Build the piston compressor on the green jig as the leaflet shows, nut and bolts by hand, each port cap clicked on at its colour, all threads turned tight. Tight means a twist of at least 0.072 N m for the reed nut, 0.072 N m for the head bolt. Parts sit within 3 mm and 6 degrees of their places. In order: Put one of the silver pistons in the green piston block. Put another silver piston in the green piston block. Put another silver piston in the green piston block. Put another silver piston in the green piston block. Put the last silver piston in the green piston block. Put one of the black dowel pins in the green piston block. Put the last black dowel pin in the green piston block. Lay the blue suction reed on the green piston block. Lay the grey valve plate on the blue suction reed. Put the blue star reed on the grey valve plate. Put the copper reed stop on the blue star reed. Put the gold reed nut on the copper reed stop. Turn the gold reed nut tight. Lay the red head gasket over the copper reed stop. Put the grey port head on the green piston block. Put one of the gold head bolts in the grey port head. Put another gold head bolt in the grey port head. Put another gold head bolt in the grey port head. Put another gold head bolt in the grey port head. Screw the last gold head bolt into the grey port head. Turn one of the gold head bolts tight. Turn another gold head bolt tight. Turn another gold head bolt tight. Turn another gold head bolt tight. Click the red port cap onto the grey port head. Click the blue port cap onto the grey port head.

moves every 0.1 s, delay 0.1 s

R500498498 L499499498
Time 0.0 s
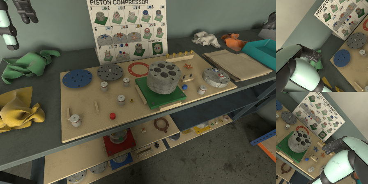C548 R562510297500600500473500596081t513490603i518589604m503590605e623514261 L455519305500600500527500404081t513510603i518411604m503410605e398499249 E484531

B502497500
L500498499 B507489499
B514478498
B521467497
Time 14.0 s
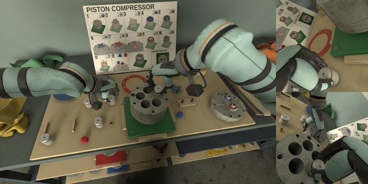C552 R516571315500600500419500559021t516522604i517555605m504557605e598562287 L475598326500600500441500419022t511478604i517444605m503443604e392540283 E499537

R500508499
R500508498t500524491i500484494
R500506498t499519494i500488496m500494498
R501503499t500506499i500496499m500498499
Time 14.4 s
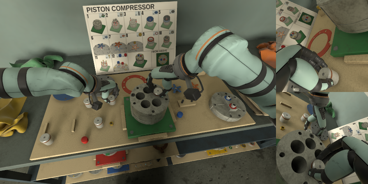C552 R516574315500600500419500559021t517522604i517555605m504556605e598565287 L475598326500600500441500419022t511478604i517444605m503443604e392540283 E499537

Rt501499500i500501500m500501500
Rt501499500
Rt500498500i500501500m500501500 Lt504475491i500517494m501508497
Rt500498500i499502500m500502500
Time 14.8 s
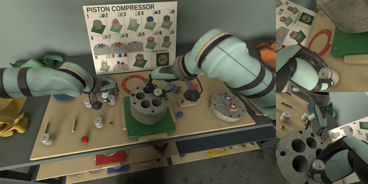C552 R516575315500600500419500559025t517520604i517557605m504558605e599566286 L475598326500600500441500419022t511478604i517444605m503443604e392540283 E499537

Rt499494500i499506500m500506500
Rt497492500i500508500m500507500
Rt496492500i501507500m500505500
Rt496493500i501503500m500501500
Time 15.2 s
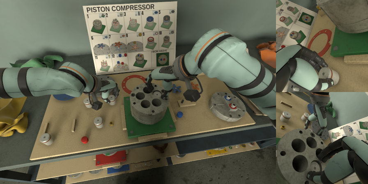C552 R516575315500600500419500559036t516515604i517563605m504564605e599566286 L475598326500600500441500419022t512478604i518444605m503443604e392540283 E499537

Rt496496500
hold
Rt499501500
Rt501503500
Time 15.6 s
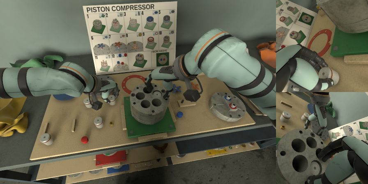C552 R516575315500600500419500559042t511511604i517565605m504565605e599566286 L475598326500600500441500419022t512478604i518444605m503443604e392540283 E499537

hold
R501497499t501498500i500504500m500504500 L500496499
R507490501t501495500i500506500m499507500 L501485498
R515484504m500506500e508493497 L503472498
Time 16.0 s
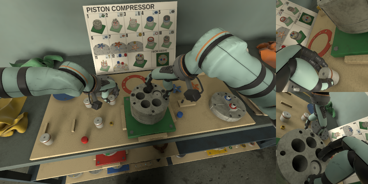C552 R517574315500600500419500558042t512512604i517567605m504567605e599565286 L475597326500600500441500419022t512478604i518444605m503443605e392539282 E499537

R529485508t500497500m500503500e516496490 L507461496
R542491512e523499482 L511453494t505475491
R547498514e524503478 L513449493
R545502514e521506479 L515449493
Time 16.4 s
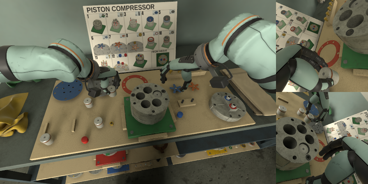C552 R531570320499600500419499558050t513508604i517571605m503571605e606563281 L478579325501600500441500419022t512478604i518444605m503443604e393530283 E499537

R536503511e514505484 L521455490
R526502508e509504489 L528464486
R514500504 L535482483
L540501481
